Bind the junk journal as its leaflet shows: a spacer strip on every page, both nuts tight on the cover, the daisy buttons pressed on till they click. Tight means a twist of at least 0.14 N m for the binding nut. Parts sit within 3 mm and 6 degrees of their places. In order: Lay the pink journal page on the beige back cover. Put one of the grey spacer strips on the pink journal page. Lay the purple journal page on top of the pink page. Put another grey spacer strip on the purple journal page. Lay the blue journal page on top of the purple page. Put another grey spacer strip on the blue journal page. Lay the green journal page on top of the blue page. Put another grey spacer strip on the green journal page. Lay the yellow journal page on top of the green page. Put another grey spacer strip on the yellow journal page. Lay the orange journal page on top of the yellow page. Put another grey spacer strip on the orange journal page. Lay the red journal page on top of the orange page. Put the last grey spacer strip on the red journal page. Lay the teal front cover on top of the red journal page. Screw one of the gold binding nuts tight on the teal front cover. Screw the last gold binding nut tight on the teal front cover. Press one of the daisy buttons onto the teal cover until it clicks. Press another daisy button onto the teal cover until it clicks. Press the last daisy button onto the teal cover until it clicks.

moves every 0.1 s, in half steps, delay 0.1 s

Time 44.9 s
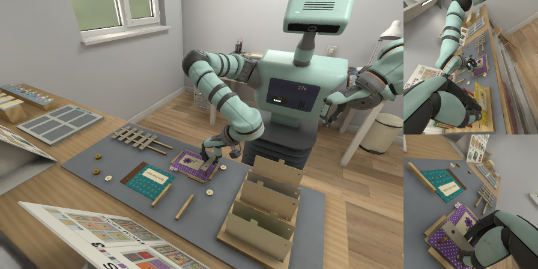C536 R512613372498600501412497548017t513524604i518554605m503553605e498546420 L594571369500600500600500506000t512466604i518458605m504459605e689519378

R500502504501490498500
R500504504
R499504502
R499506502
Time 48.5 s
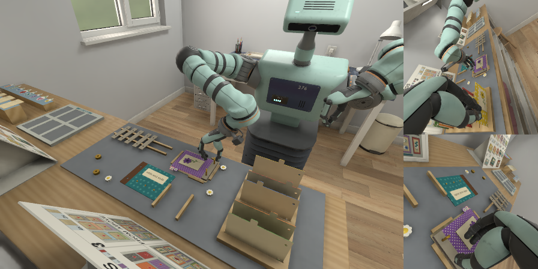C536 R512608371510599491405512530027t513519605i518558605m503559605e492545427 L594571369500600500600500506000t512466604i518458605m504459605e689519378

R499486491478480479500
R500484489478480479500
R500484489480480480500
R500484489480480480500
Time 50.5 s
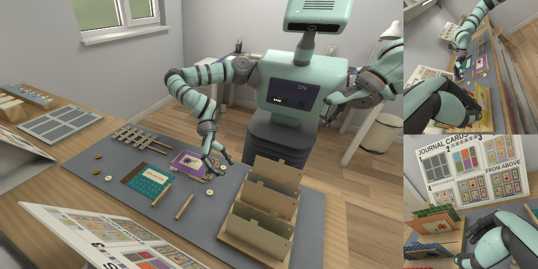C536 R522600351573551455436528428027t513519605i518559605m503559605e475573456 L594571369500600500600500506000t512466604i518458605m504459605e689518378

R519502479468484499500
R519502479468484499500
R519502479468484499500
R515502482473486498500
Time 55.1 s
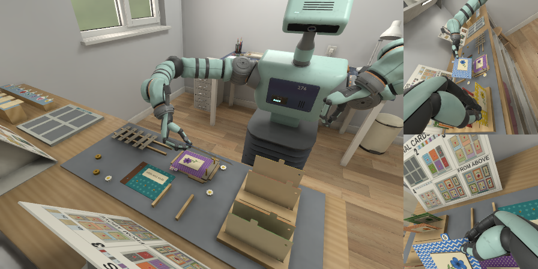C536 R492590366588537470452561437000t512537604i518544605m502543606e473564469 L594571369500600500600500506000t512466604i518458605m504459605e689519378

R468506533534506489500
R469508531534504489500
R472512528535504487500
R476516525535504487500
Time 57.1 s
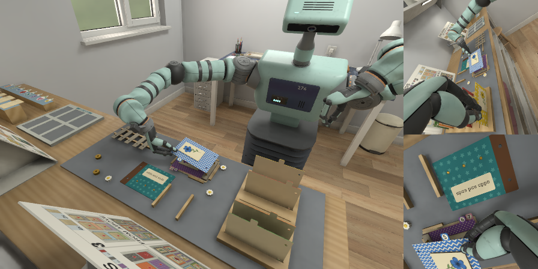C536 R480609380595529488471596505000t512537604i518544605m502543606e475565453 L594571369500600500600500506000t512466604i518458605m504459605e689519378

R501506503
R502504501
hold
hold
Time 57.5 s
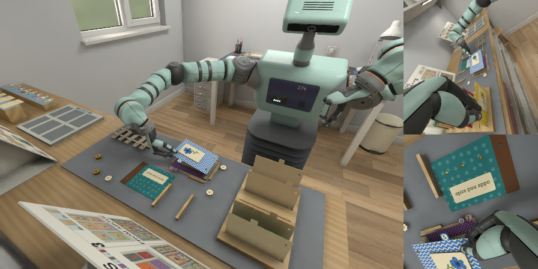C536 R480611380595529487471596504000t513537604i518544605m504543606e475566453 L594571369500600500600500506000t512466604i518458605m504459605e689519378

hold
R503504503
R501514503499500497500i498480489m501484490
R501518503
R501520503499500497500
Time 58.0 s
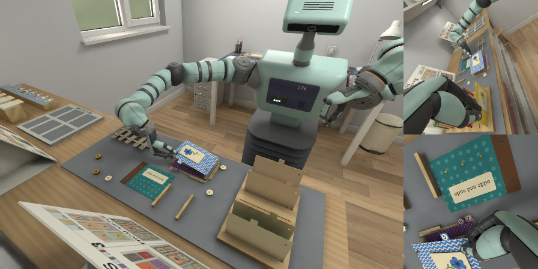C536 R480612380595528487472596504000t513537604i518544605m504543606e475567453 L594571369500600500600500506000t512466604i518458605m504459605e689519378

R502518505
R502514505
R501508503
hold
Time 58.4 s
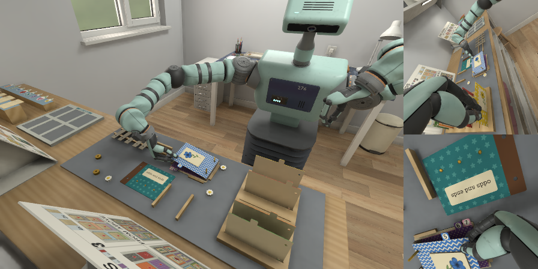C536 R480617380595527487473596504000t513537604i517544605m503543605e475569453 L594571369500600500600500506000t512466604i518458605m504459605e689519378

hold
hold
R501496503t502518492i499489495m501492496
R499496504t500499500i500499500m500499500
Ri500501500m500501500
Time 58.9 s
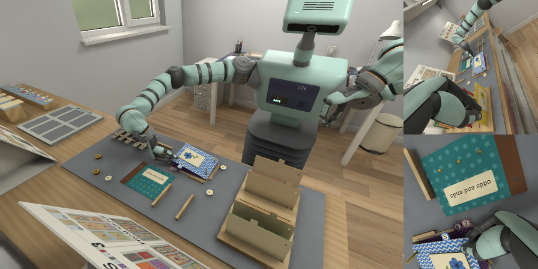C536 R480618380595527487473596504000t513537604i517544605m503543605e475569453 L594571369500600500600500506000t512466604i518458605m504459605e689519378

R498498506t500499500i501501500m500502500
R495496507t500499499i500502499m500502499
R491494507t500498499i500503499m500502499
R488490508t500491500i500509500m500510500
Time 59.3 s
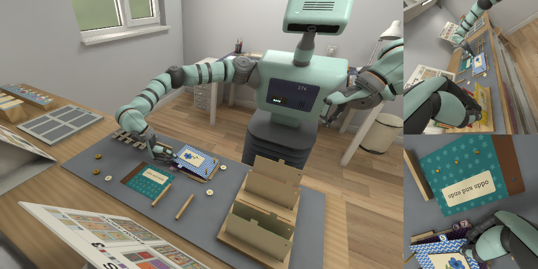C536 R479618381595527487473596504000t513534604i517546605m503546606e475569453 L594571369500600500600500506000t512466604i518458605m504459605e689519378

R485486511t500486501i500514501m501515500
R482470514503504510500i500511501m501512500
R480454518507506522500t500493500
R483458521510506530500i500501500m500501500
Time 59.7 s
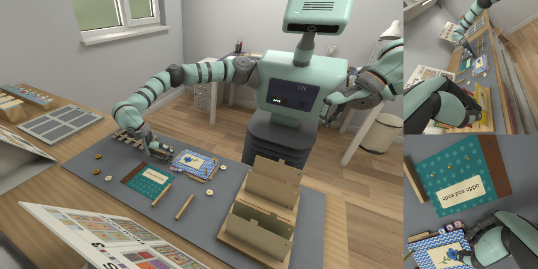C536 R475615383594530486470595505023t513522605i517558605m503558605e475567455 L594571369500600500600500506000t512466604i518458605m504459605e689519378

R488470525511508534500
R491478524511508534500t500499500
R491482524511508534500
R488484525513508535500
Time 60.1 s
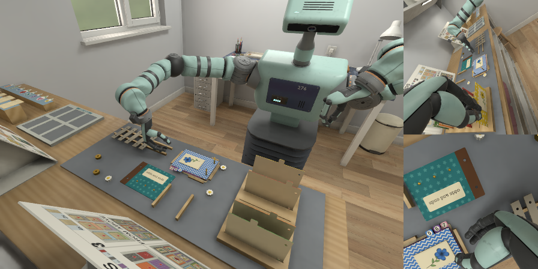C536 R471609388583553484449585514027t513520604i517560605m503559605e474559462 L594571370500600500600500506000t512466604i518458605m504459605e689519378

R487486527513508535500
R486490527511508534500
R484494526511508534500
R479496526513508535500
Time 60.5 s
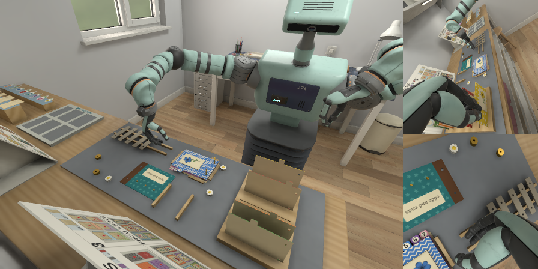C536 R467607393565574485430567525027t513519605i517560605m503559605e474553467 L594571369500600500600500506000t512466604i518458605m504459605e689519378

R477500526512508537500
R477502526510508536500
R477502528511508534500
R475504527513508535500
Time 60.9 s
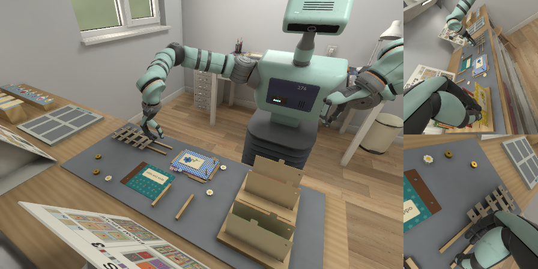C536 R462608398545588488418547534027t513519605i517560605m503559605e475550470 L594571369500600500600500506000t512466604i518458605m504459605e689519378

R475508527513508535500
R477514526513508535500
R477520526511508534500
R478530524509508531500
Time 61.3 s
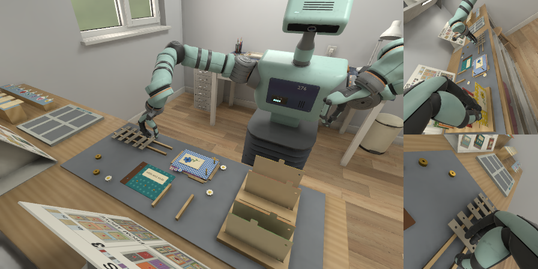C536 R455611405517598495412518543027t513519605i517559605m503559605e475549471 L594571369500600500600500506000t512466604i518458605m504459605e689519378

R483534521509506527500
R491520512504504517500e499504485
R498504506e500500489
Re498500493
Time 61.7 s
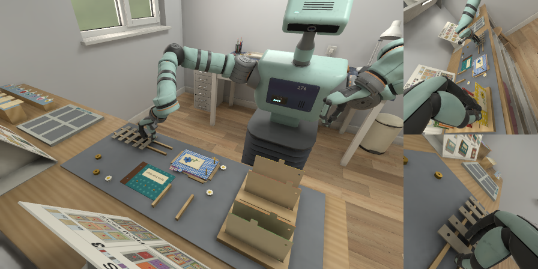C536 R450618409498600500412498548027t513519605i517560605m503559605e475551469 L594571369500600500600500506000t512466604i518458605m504459605e689519378

hold
R502498501
R501508503500498500500
R499516504
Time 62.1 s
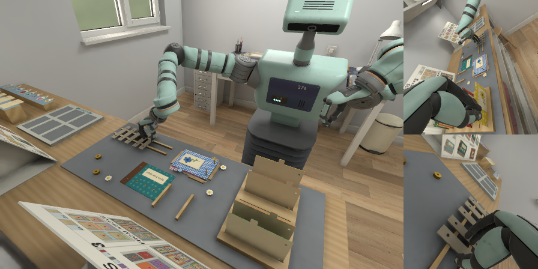C536 R450618409498600500412498548027t513519605i517560605m503559605e475551469 L594571369500600500600500506000t512466604i518458605m504459605e689519378

R499514504
R501510503
R504508500
R507506498
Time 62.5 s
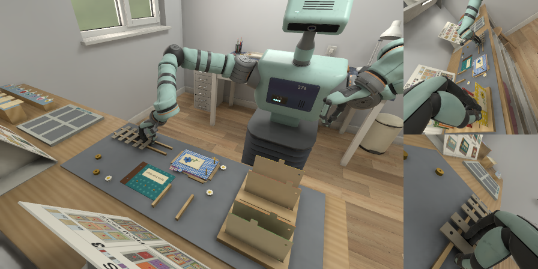C536 R450621410498600501412498547027t513519605i517560605m503559605e474552469 L594571369500600500600500506000t512466604i518458605m504459605e689519378

R506502500
hold
hold
Rt500502500i500498500m500498500
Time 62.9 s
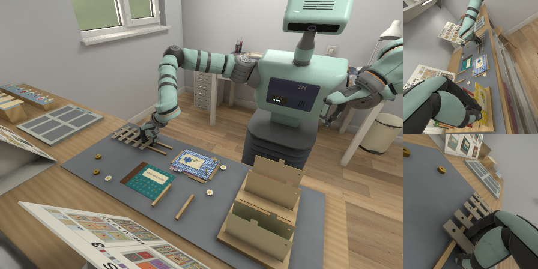C536 R450623409498600501412498547027t513519605i517560605m503559605e474553468 L594571369500600500600500506000t512466604i518458605m504459605e689519378

Rt500505500i500495500m500495500
R502498501502500501500t500505500i500495500m500495500
Rt500505500i500494500m500495500
Rt500501500i500498500m500499500
Rt500505499i500497499m500498499
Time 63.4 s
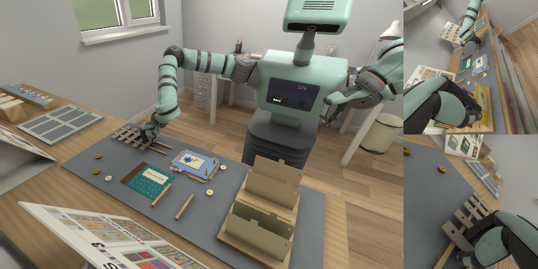C536 R450623409498600501412497547018t513524605i517555606m503554606e474553468 L594571369500600500600500506000t512466604i518458605m504459605e689519378

R501494503
R501478503t500507498i500496499m500497499
R502458501
R519444490
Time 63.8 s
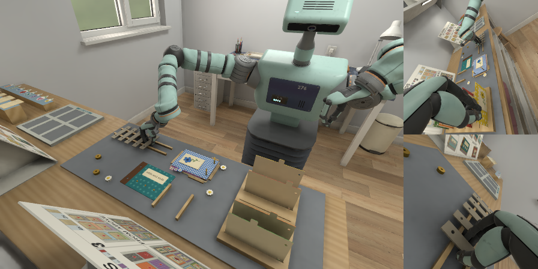C536 R450621409498600501412497547017t513524604i517554605m503554605e474552468 L594571369500600500600500506000t512466604i518458605m504459605e689519378

R541440477t500505499
R565456463
R587482452
R595494446
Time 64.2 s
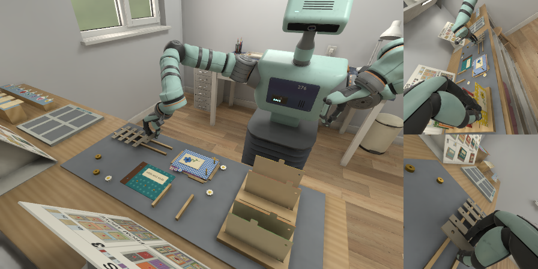C536 R458611404497600501412497547017t513524604i517554605m503553605e476547465 L594571370500600500600500506000t512466604i518458605m504459605e689518378

R595496446
R595496446e528486421
R595498448
R593496447e543490416
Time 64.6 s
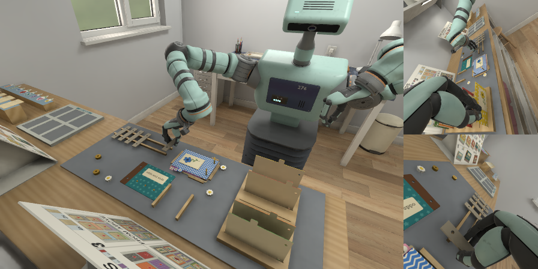C536 R479610392497600501412497547017t513524604i517553605m503553605e480545448 L594571369500600500600500506000t512466604i518458605m504459605e689519378

R593496446499502497500e548492418
R595498446e552502419
R592500449498500499500e551510427
R575506460
